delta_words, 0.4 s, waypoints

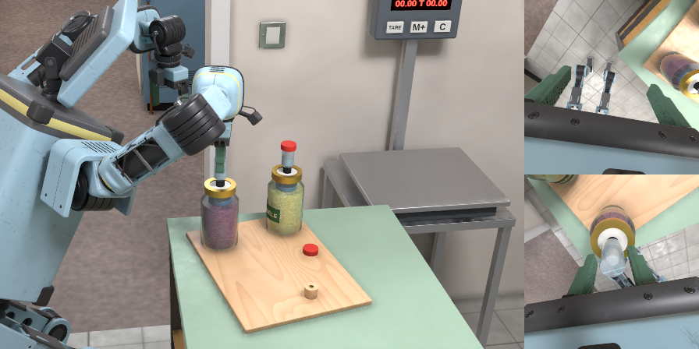R -67 860 1700, 0 100 1, -2 1 -100, 44. L -213 799 1888, 0 100 0, 67 0 -74, 110. Base. Camera 1103, 2 46 89, 100 -4 0

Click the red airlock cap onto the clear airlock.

R up 18 near 1 tipaway 0 open 1 L right 0
